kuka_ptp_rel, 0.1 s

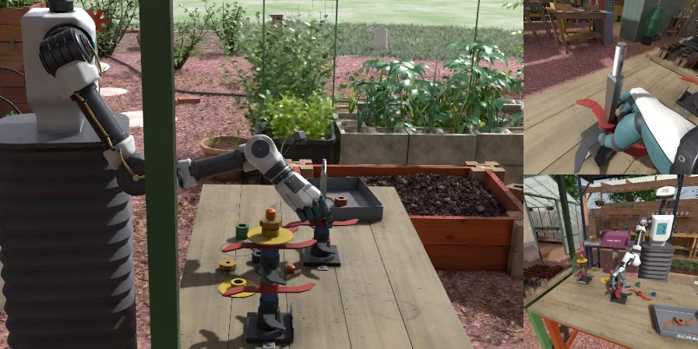R joints 24 10 80 -15 -65 77, 606 -360 102, 45 20 -87, 41 -91 0, 31, tips 15 16 125, 15 79 125, 6 44 66, -10 42 58, -22 41 52. Torso joints 448. Base. Camera 194 -2081 788, 15 94 -31, 99 -15 1

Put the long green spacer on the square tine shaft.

GRIP(31.8)
SET_middle({middle_x 0.0, middle_y 1.2, middle_z 1.5})
SET_ring({ring_x 0.1, ring_y -1.4, ring_z -0.5})
SET_little({little_x 0.9, little_y -1.4, little_z 4.0})
